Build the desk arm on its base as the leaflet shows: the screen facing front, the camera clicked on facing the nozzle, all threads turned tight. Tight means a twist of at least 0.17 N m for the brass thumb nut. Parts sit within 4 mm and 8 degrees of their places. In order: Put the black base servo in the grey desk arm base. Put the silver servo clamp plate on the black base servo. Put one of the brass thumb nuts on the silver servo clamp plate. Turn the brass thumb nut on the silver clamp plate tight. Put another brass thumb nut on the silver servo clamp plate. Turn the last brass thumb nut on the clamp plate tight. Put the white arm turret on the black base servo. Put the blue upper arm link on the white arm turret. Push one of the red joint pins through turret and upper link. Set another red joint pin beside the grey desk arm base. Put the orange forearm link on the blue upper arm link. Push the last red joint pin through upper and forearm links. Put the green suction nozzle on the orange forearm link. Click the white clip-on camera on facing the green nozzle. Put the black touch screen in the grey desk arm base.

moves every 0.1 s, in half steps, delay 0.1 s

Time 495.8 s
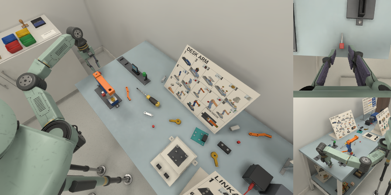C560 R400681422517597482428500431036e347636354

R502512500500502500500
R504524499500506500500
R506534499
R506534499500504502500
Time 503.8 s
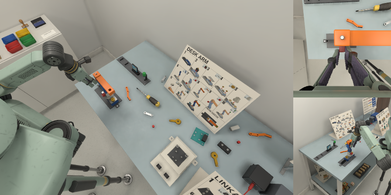C560 R419644362516597519565505424015e330618323

hold
hold
hold
hold
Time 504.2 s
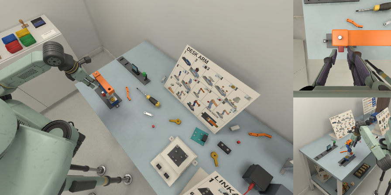C560 R419645362516597519565505424030e330618323

hold
hold
R488496489
R477492479
R463488469
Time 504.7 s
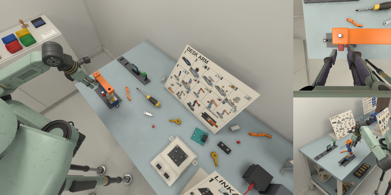C560 R418644360516597519565505424030e330619322

R457486466
R461488467
R470492476
R484496486
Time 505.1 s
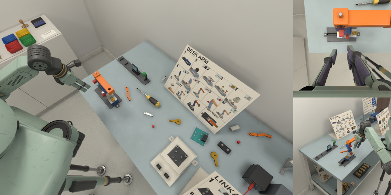C560 R410642354516597520565505424030e325622315

hold
hold
hold
B499499500
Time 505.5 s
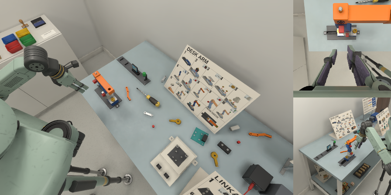C560 R409641353516597520565505424030e324624314

B498496500
B495491500
B492486500
B489481500
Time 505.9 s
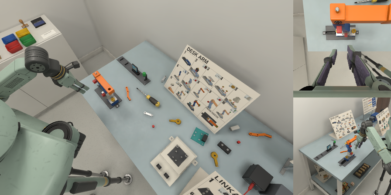C560 R411641351516597519565505424030e325623312

B486477500
B483473499
B481469499
B479465499
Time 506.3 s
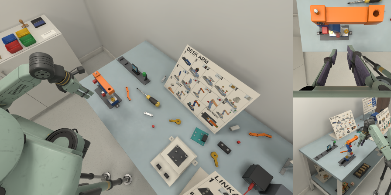C560 R419641342516597519565505424030e332623305

B478462500
B477460500
B475458500
B474456499
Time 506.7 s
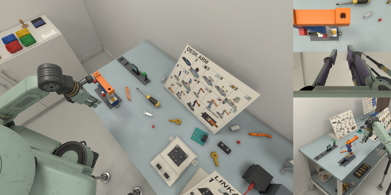C560 R431641329516597519565505424030e344623292

B473455499
B473454499
B472453500
B473455500
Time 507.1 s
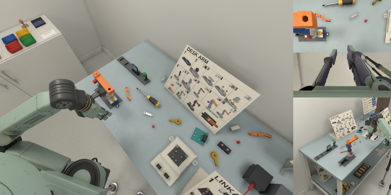C560 R447641313516597519565505424030e359623276

B473455499
B474457499
B475458499
B477461500
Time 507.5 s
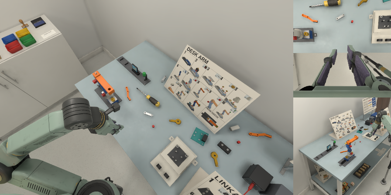C560 R461641297516597519565505424030e374623261

B479464500
B481468500
B483472499
B485475499
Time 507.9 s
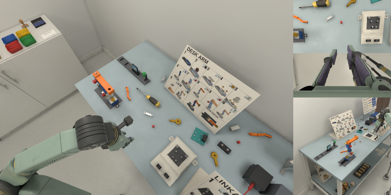C560 R473641285516597519565505424030e386623248

B488479500
B491484500
B494489500
B496494500
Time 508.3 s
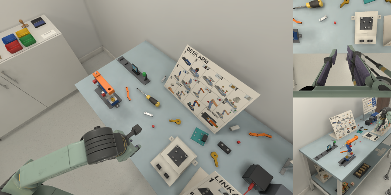C560 R479641278516597519564505424030e393623241

hold
hold
hold
hold
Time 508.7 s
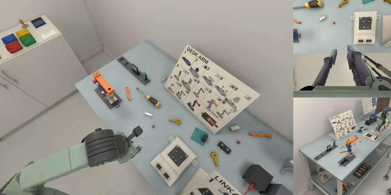C560 R480641278516597519564505424030e394623239

hold
R501502522504494499515
R505506550508488497500
R507510582513480494500
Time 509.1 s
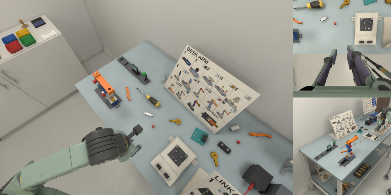C560 R480642280515596521566506425032e394623239

R511512606519472491500
R510512618521468491500
R511512626523468491500
R512512628525466490500
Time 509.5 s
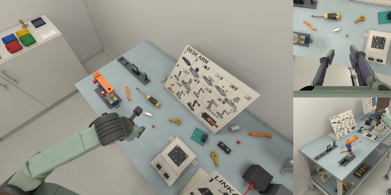C560 R482644302515592535580510440045e397622243

R510514628525466490500e522512554
R512514628525466490500e525520563
R512514628525468490500e530510556
R512512628525466490500e535498550
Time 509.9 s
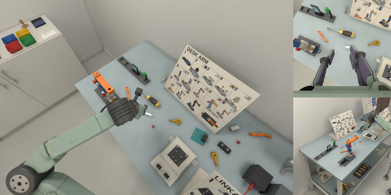C560 R484647328510585552592512462045e401622253

R510510628525466490500e537522565
R510512630525466490500e542532573
R510514628525468490500e548522566
R511512626525466492500e553510559
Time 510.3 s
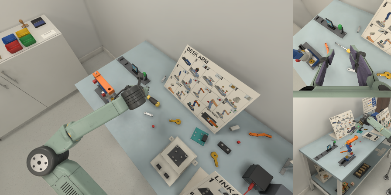C560 R485650354501576566598511486045e409625266

R512512628525466492500
R511514626525468490500
R511518622523468491500
R508532604521472493500
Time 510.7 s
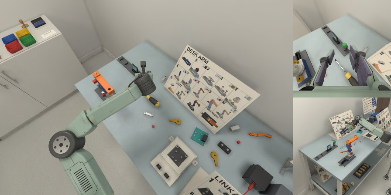C560 R487652380489565575599505511045e421628279

R508548584517478494500
R503556550512486496500
R501550522
R501530504
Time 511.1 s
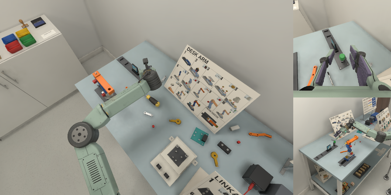C560 R488662394480558579597501525045e432634288

hold
hold
hold
R499518508
R496534515502500498500
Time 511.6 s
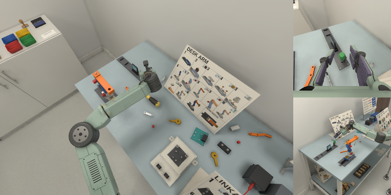C560 R488664394480557579597500525045e431636288

R495544519
R494538517
R499522510
hold
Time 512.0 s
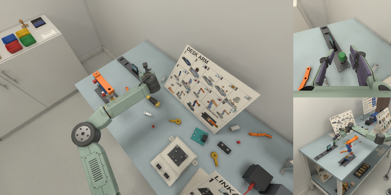C560 R487672398480557580597499525045e432640289

hold
hold
hold
R500500500500500500460
R500500500500500500460
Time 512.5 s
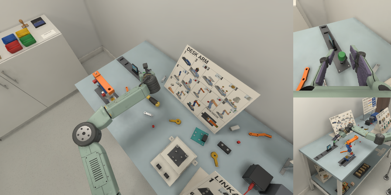C560 R488673398480557580597499525045e432641290

R500500500500500500460
R500500500500500500460
R500500500500500500465
hold
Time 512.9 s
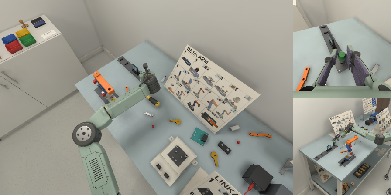C560 R488673398480557580597499525024e432641290

hold
hold
R500496500
R500478500
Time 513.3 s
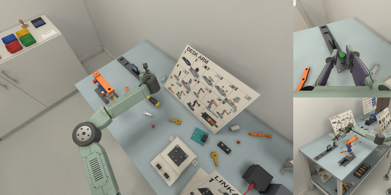C560 R488673398480557580597499525023e432641290

R498454500
R500434500
R498426498
R495422491
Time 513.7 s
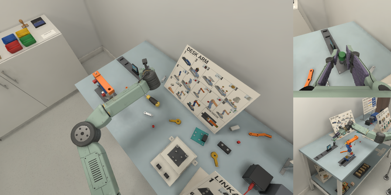C560 R487663398480557580597499525023e432637289

R483422478
R465426452
R450428430502502502500
R440430419
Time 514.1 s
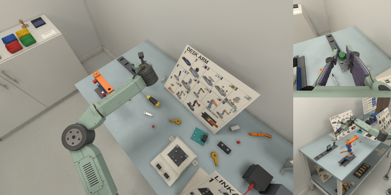C560 R483647391480557580597499524023e429630285

R436428416500502502500e431478437
R438430416e435496442
R436428414500502502500
R435428412500502502500
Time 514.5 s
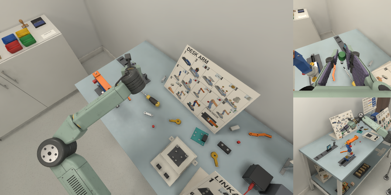C560 R470632374481556581597500522023e415625272

R436428414
R438428416500502500500
R438432418
R441442421500502502500
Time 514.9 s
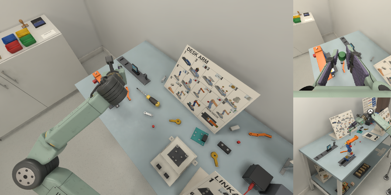C560 R458617356483555582598500521022e404622257

R448460432
R466494456
R479522479498500500500
R493526495
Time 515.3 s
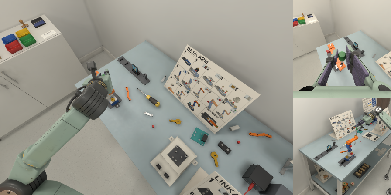C560 R449612343483554582598501520022e397622245

hold
hold
R500500500
hold
R498506502500502498500
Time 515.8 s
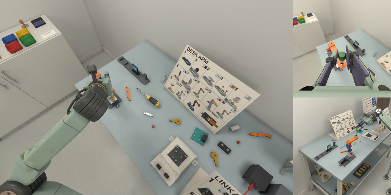C560 R448614343483555582598502520022e396624244

R496508503
R496512501
R500512500
R500512500
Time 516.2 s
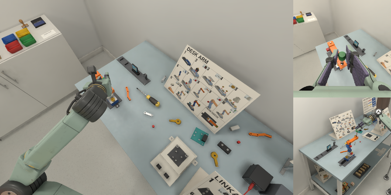C560 R448616343484555582598501519022e395626244

R500512500
R500512500
R500510500
R500506500
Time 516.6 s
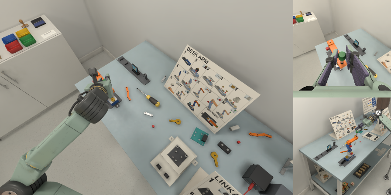C560 R448619343484555582598501519022e395627244

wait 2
R500500500
R500504500
R500510502
R500512502
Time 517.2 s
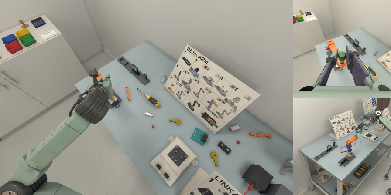C560 R448619343484555582598501519022e395628244

R500512500
R500510500
R500510500
R500512500
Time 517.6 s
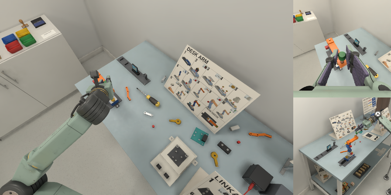C560 R448622344484555582598501519022e394629244

R500512500
R500512500
R500512500
R500512500
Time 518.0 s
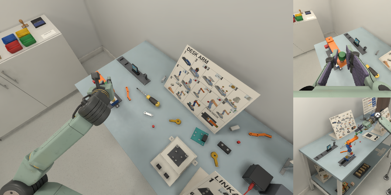C560 R448624344484555582598501519022e394630243

R500510500
R498510500
R498510500
R500512500
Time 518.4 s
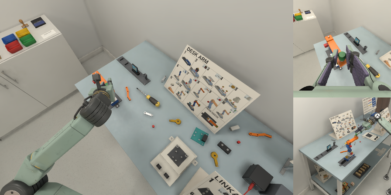C560 R448626344484555582598501519022e393631243

R500512500
R500512500
R500512500
R500510500
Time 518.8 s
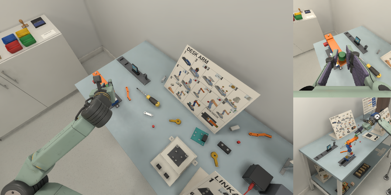C560 R448629344484555582598501519022e393633243

R500510502
R500510502
R500510500
hold
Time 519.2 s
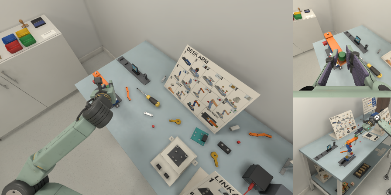C560 R448631344484555582598501519022e392634243

R498504500
hold
hold
R500500500
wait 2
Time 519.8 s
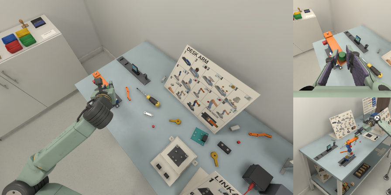C560 R448632344484555582598501519022e392634243

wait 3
R500502500502500502500
R504504497503500504500
R505504493503500504500
R505504495503500504514
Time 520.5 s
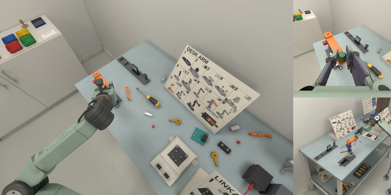C560 R448632343483554583598502519022e392634242

R502502498502500502500
hold
hold
hold
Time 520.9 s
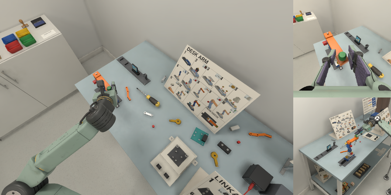C560 R448632343482553583598503519037e392634242

hold
hold
R503478490
R511460476500500500533
R543456462498504500500
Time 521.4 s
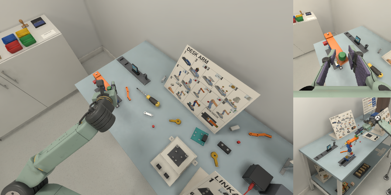C560 R449630342483553583598503519037e392634242

R577476457494508499500
R605498457492512499500
R620518461492514499500
R624530463490516499500
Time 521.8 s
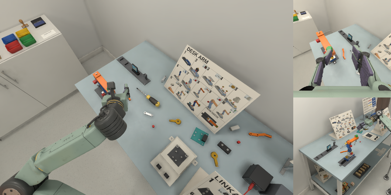C560 R466626333488556582599503513063e396626246

R628532462490516499500
R626530460490514499500
R628530460490516497500e568470567
R628532460488516498500e577494586
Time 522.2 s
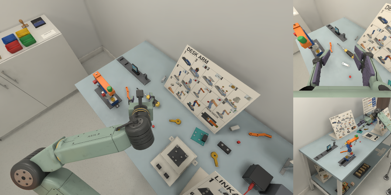C560 R492632325497561579600503502070e406618258

R626532460490516499500e585498585
R626530460490516499500
R628530460490516499500e595482561
R628528460490516497500e607506572
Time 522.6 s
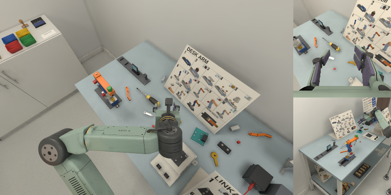C560 R518639318505567574600502491070e423615274

R628532460490516497500e610512565
R626532462490516497500e608504550
R626528460490516499500
R627528458490516497500e614508535
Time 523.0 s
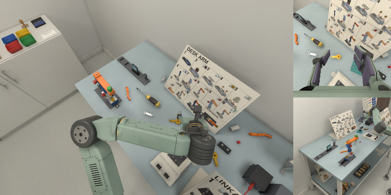C560 R544645310513572568598500480070e445615286

R625532458487514496500e618536538
R619534457484508490500e609542531
R615536454477500483500e599534518
R612538450472492476500e591536514
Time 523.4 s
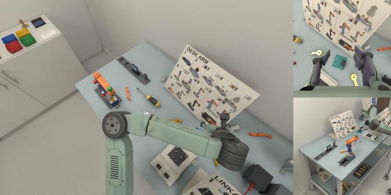C560 R569652301521578559596494474070e469620293

R606540449466484470500
R599546456466476470500
R592548467470470476500
R580548493483470490500
